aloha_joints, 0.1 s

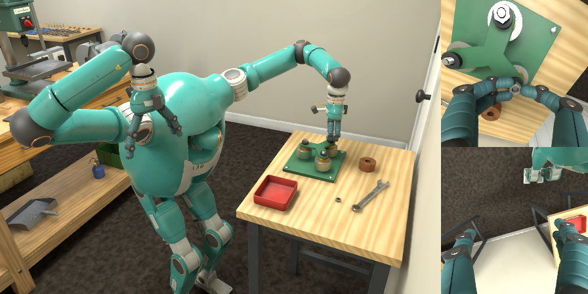R joints 170 103 -95 123 137 -115 -28, 281 -300 1161, 0 0 -100, 0 100 0, 126, tips 0 -75 146, 12 74 147, -12 74 147. L joints 106 97 -77 113 -76 87 165, 445 357 938, -2 0 -100, -57 82 1, 10, tips 0 17 129, 12 -9 131, -12 -10 131. Torso joints 402. Base. Camera 957 -748 1591, -61 62 -50, 73 68 -5
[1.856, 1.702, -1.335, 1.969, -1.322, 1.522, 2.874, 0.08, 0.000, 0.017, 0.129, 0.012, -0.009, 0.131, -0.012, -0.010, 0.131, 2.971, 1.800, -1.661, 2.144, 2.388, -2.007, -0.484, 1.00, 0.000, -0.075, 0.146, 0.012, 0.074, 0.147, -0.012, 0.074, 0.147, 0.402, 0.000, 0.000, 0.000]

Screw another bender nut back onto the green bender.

[1.848, 1.700, -1.326, 1.970, -1.324, 1.525, 2.750, 0.00, 0.000, 0.011, 0.127, 0.012, -0.005, 0.128, -0.012, -0.006, 0.128, 2.971, 1.800, -1.661, 2.144, 2.388, -2.007, -0.484, 1.00, 0.000, -0.075, 0.146, 0.012, 0.074, 0.147, -0.012, 0.074, 0.147, 0.402, 0.000, 0.000, 0.000]
